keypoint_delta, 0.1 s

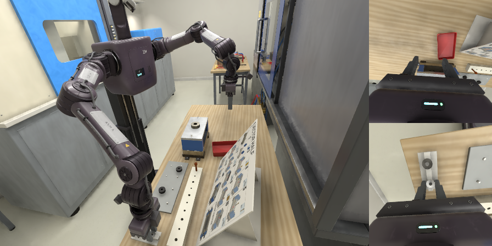R -176 598 329, 0 100 0, 28 0 96, 22. L 203 385 846, 0 100 0, -24 0 -97, 62. Base. Camera 624, -5 49 87, 99 10 0

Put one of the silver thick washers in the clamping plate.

R502479508508500520495500477 L500500500 B500500500
